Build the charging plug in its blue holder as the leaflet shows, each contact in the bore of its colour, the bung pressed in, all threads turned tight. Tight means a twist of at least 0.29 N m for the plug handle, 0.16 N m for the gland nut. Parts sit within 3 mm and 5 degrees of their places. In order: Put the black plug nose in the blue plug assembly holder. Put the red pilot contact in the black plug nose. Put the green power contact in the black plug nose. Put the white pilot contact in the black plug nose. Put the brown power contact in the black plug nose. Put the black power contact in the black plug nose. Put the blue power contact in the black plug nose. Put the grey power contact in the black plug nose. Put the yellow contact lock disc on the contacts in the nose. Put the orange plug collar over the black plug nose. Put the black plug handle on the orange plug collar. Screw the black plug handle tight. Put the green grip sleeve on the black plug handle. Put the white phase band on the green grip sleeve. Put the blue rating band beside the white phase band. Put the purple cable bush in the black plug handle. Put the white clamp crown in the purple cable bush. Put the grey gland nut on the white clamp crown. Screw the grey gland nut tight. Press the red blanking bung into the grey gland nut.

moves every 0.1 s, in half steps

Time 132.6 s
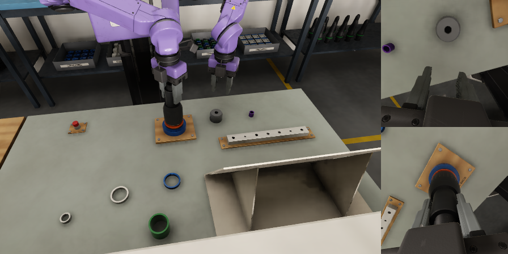C546 R486615391500600500430500571039e409533411 L528630419500600500407500537042e553514472

R501502502500624500500e543438552
R501502502500618500500e560428574
R500502500498582501500
hold
hold
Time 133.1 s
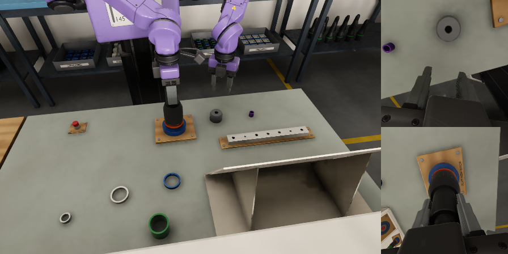C546 R486615391501600500488500599039e417522422 L529630419500600500407500537042e553514472

hold
R499500498500500500500
hold
hold
hold
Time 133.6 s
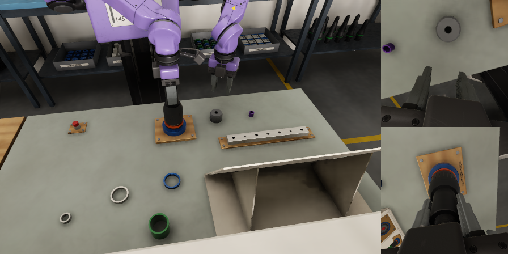C546 R486615391501600500488500599039e417522422 L528630419500600500407500537042e553514472

R500500500500500500500
hold
hold
hold
R500500500500500500513
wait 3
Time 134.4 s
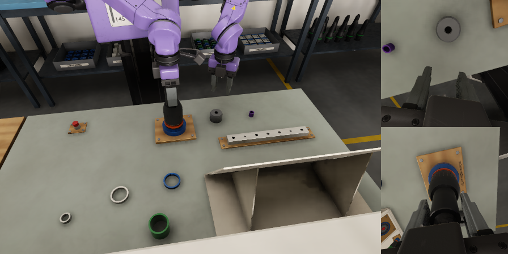C546 R486615391501600501489500599052e417522421 L528630419500600500407500537042e553514472

hold
R500500500498472501500
R500502500498428501500
R497502499498392501500e475526469
R497502499500380500500
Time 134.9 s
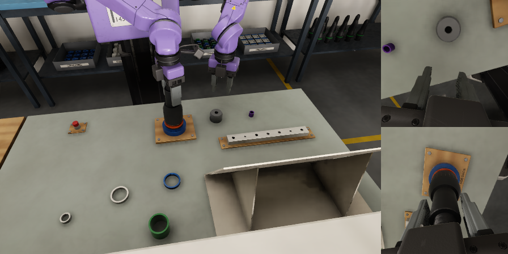C546 R486615391500600500445500584052e415524419 L529630419500600500407500537042e553514472

R497500499500378500500e471534464
R500500500500378500500
R501500502500376500500e477538468
R500500500500376500500
R500500500500378500500e479542472
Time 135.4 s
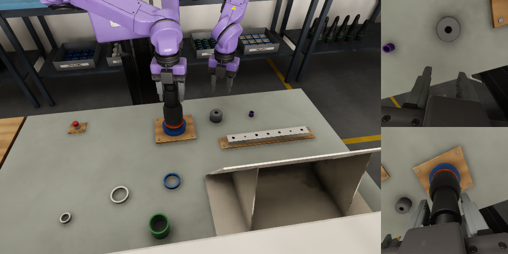C546 R486615391500600500400500500052e409532411 L529630419500600500407500537042e553514472

R500500500500378500500
R500500500500378500500e481544477
R500500500498376501500
R500502500498376501500e487544482
R500500500500376500500
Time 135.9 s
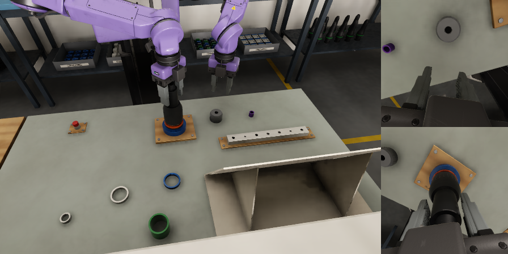C546 R486615391500600500437500423052e405541407 L528630419500600500407500537042e553514472

R500500500500378500500e490544485
R500500500500378500500
R498502501500378500500e489542489
R500500500500378500500
R500500500498376501500e493544492
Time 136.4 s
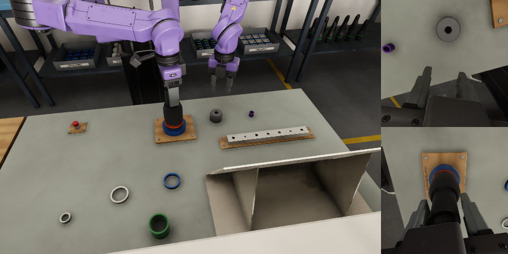C546 R486615391500600501538500408052e403551404 L528630419500600500407500537042e553514472

R500500500498376501500
R498502501500376500500e498540494
R500500500500378500500e499540496
R500500500500378500500
R500500500500378500500e501540497
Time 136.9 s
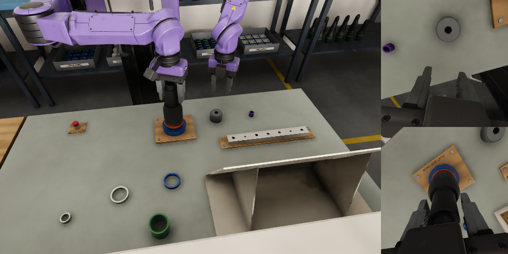C546 R486615390500600500598500481052e403560403 L528630419500600500407500537042e553514472

R500500500500378500500
R501502502500376500500e501544502
R500500500499376498500
R500500500500376500500e501538504
R500500500500378500500
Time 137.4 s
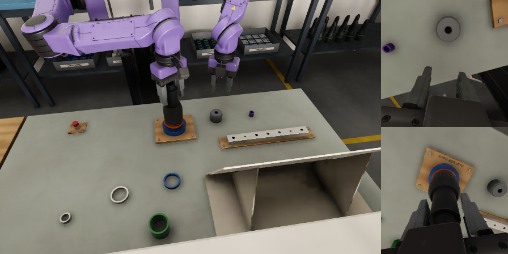C546 R486615390500600500570500572052e403568403 L528630419500600500407500537042e553514472

R501500502500378500500e507540506
R500500500500378500500
R500500500500376500500e508544510
R500500500500404500500
R500502500500446500500
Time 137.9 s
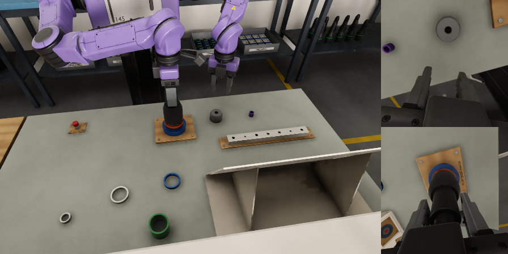C546 R486615391500600500488500599052e405577404 L528630419500600500407500537042e553514472

hold
R498500501
hold
R498500501500502500460
R500500500500500500460
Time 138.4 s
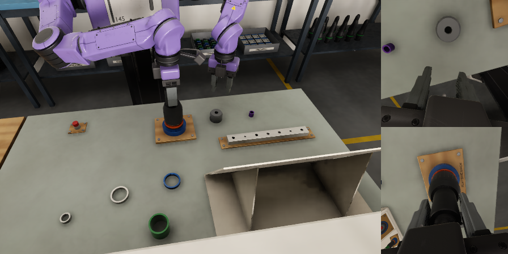C546 R486615391500600500485500599039e405578405 L528630419500600500407500537042e553514472

R500500500500500500460
R500500500500500500490
R500500500500502500490
R500500500500528500490
R500500500500568500500e496480495
R500500500500604500500
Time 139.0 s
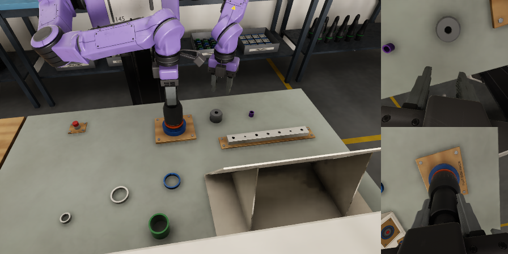C546 R486615391500600500502500600039e404576404 L528630419500600500407500537042e553514472

R500500500500618500500e491466493
R500500500500622500500
R500500500500620500500e496468495
R500500500500622500500
R500500500500622500500e495470498
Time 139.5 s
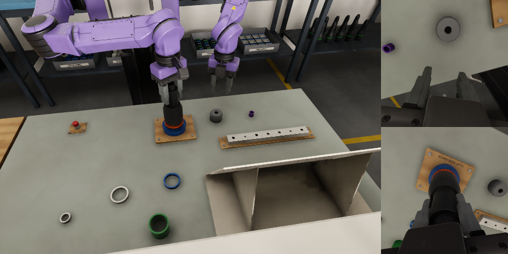C546 R486615391500600500583500556039e403568403 L528630419500600500407500537042e553514472

R500500500500622500500
R503500501500620500500e500466500
R503500501500620500500
R503500501500622500500e501462502
R500500500500622500500
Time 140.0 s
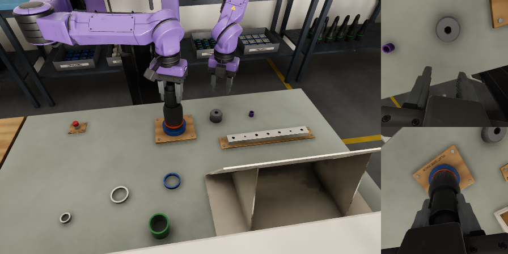C546 R486615391500600500593500463039e403559403 L528630419500600500407500537042e553514471

R500500500500622500500e503466503
R500500500500622500500
R502500499500622500500e502468506
R502500499500622500500
R502500499500620500500e505464509
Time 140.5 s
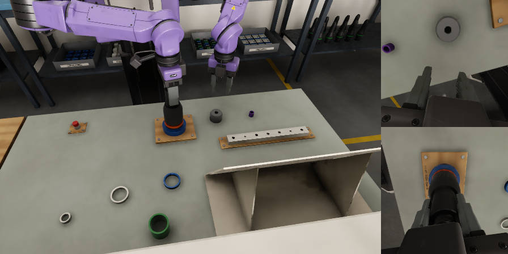C546 R485616391500600500522500402039e403550404 L528630419500600500407500537042e553514472

R502500499499620498500
R500500500499620498500e506462511
R500500500499622498500
R502500499500622500500e508464514
R502500499500622500500
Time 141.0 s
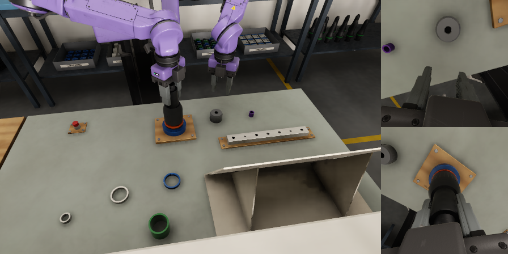C546 R485616391500600500432500427039e405541407 L528630419500600500407500537042e553514472

R502500499500622500500e515464518
R500500500499622498500
R502500499500620500500e517464521
R502500499500620500500
R502500499500622500500e520466525
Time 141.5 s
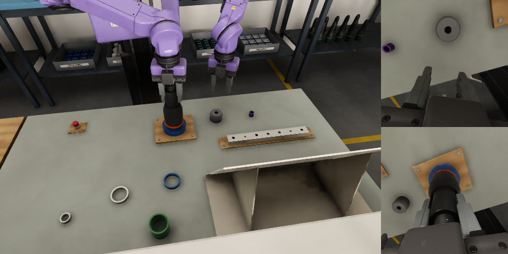C546 R486616391500600500401499515039e410532412 L528630419500600500407500537042e553514472

R500500500499622498500
R500500500499622498500e521466528
R500500500500620500500
R502500499500620500500e527472532
R502500499498594501500
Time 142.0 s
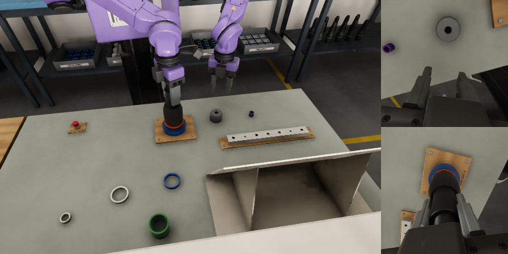C546 R486616391500600501448499585039e415525418 L528630419500600500407500537042e553514472

R500500500498552501500
R500500500
hold
R500500500500500500500
R500500500500500500513
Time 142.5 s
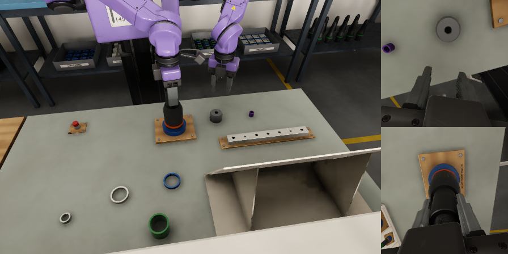C546 R486616391500600500478500598039e417523421 L528630419500600500407500537042e553514472

hold
hold
hold
hold
R500500500500474500500
R500500500500432500500e481516477
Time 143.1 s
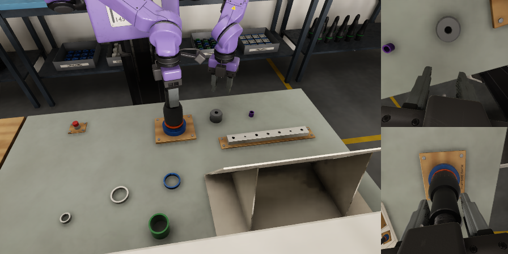C546 R486616391500600500469500595052e417523420 L528630419500600500407500537042e553514472

R500500500500396500500
R499500498499380498500e469532465
R499500498500378500500
R498500501500378500500e473538468
R501500502500378500500
